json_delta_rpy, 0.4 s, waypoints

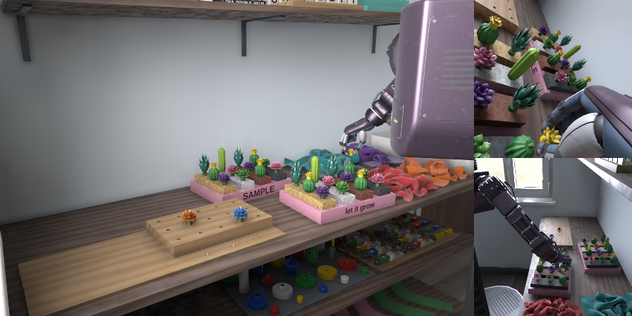R 174 -600 915, 9 -8 -99, 99 9 9, 9, tips 14 30 104, 20 52 105, 5 51 105, -8 36 49, -18 34 44. Base. Camera 198 674 1227, 26 -93 -26, -96 -27 -2

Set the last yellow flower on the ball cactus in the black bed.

{"arm": {"position": {"x": -0.4, "y": 0.1, "z": -5.8}, "rotation": {"roll": -0.1, "pitch": 0.1, "yaw": 0.0}, "grip": 0.00, "thumb": {"thumb_x": 0.0, "thumb_y": 3.0, "thumb_z": -1.0}, "index": {"index_x": 0.0, "index_y": -2.7, "index_z": -0.4}, "middle": {"middle_x": 0.0, "middle_y": -2.0, "middle_z": -1.0}, "ring": {"ring_x": 0.0, "ring_y": -1.0, "ring_z": 1.0}, "little": {"little_x": 1.0, "little_y": -0.7, "little_z": 0.5}}, "base": {"forward": 0.1, "left": 0.1, "turn_left": 0.0}}
